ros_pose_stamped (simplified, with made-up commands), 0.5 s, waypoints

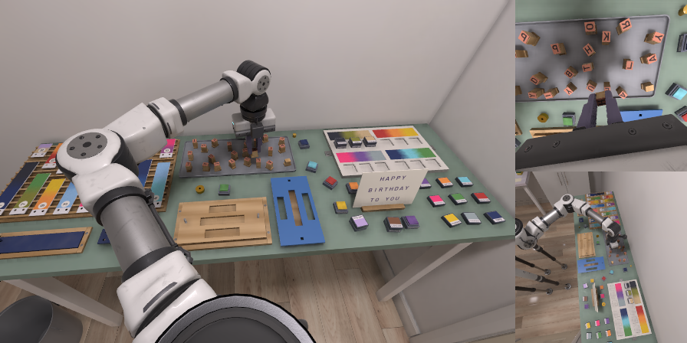R 776 -125 78, 1 0 -100, 4 -100 0, 16. Base. Head -13 48. Camera 247 -17 571, 65 -15 -74, -22 -98 0
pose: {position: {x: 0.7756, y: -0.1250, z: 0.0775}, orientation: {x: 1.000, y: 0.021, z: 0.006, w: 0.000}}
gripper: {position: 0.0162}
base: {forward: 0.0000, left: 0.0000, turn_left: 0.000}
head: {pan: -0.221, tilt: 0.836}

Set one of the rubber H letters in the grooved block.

pose: {position: {x: 0.6577, y: -0.0502, z: 0.0781}, orientation: {x: 0.855, y: 0.519, z: 0.001, w: 0.000}}
gripper: {position: 0.0100}
base: {forward: -0.0006, left: -0.0003, turn_left: 0.000}
